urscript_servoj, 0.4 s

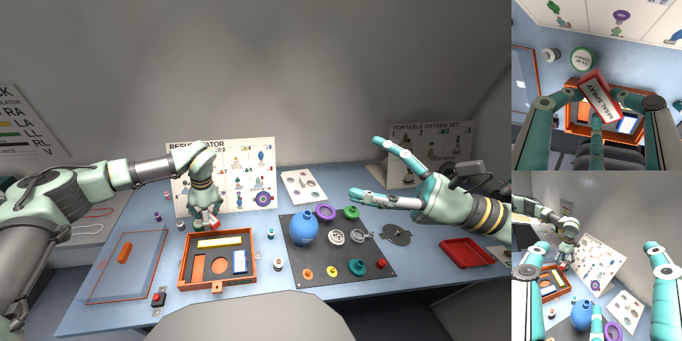R joints -9 49 45 144 -95 66 -104, 360 -268 366, 69 72 -7, 69 -68 -25, 142, tips 0 -82 147, 71 41 147, -71 41 147. L joints 84 24 -91 93 -131 112 -19, 503 107 102, -6 8 -100, 62 -78 -10, 43, tips 0 32 147, 25 -15 146, -24 -14 146. Torso joints 377. Base. Camera 110 -12 617, 77 -10 -63, -12 -99 0
servoj([-0.1522, 0.8515, 0.7885, 2.5166, -1.6503, 1.1453, -1.8191]) # right
rq_move(0) # right
set_thumb([0.000, -0.082, 0.147]) # right
set_index([0.071, 0.041, 0.147]) # right
set_middle([-0.071, 0.041, 0.147]) # right
servoj([1.4673, 0.4194, -1.5938, 1.6165, -2.2836, 1.9524, -0.3319]) # left
rq_move(177) # left
set_thumb([0.000, 0.032, 0.147]) # left
set_index([0.025, -0.015, 0.146]) # left
set_middle([-0.024, -0.014, 0.146]) # left
set_torso([0.377])
set_base([0.000, 0.000, 0.0000])

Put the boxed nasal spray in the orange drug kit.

servoj([-0.1523, 0.8516, 0.7886, 2.5158, -1.6501, 1.1456, -1.8197]) # right
servoj([1.4916, 0.5267, -1.6620, 1.8606, -2.2826, 1.9105, -0.5026]) # left
rq_move(204) # left
set_thumb([0.000, 0.027, 0.146]) # left
set_index([0.024, -0.012, 0.145]) # left
set_middle([-0.024, -0.011, 0.146]) # left
set_base([0.000, 0.000, 0.0005])
